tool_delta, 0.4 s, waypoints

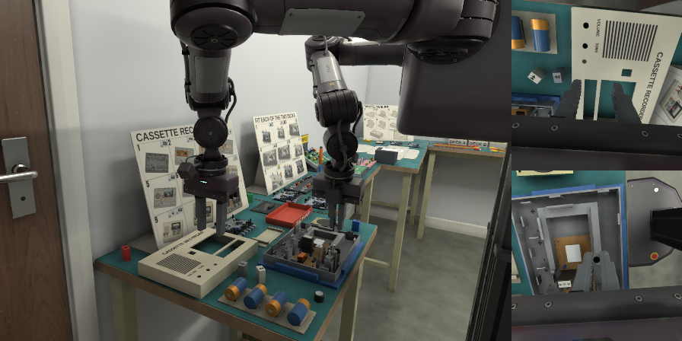R 207 317 774, 9 98 16, 87 0 -49, 9. L -87 296 682, 0 100 0, -87 0 49, 39. Base. Camera 1183, 1 24 97, 100 -3 0

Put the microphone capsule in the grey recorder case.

R446519496500499500491 L500500500 B500500500
